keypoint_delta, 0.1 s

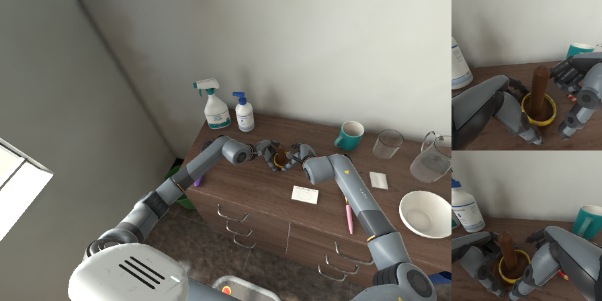R 109 867 526, -52 81 27, 53 6 85, 69, tips 17 -12 122, 29 101 125, 6 44 73, -13 41 65. L 60 897 546, 56 80 -23, -31 -5 -95, 57, tips 16 5 124, 28 -93 125, 6 -45 63, -13 -42 57. Camera 909, -14 82 56, 99 17 0

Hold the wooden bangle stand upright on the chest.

R538493485495498502505499506t500499501i500504498m500500501r500500501 L500500500505501514496499486t501488502i499512501m500500500r500500500
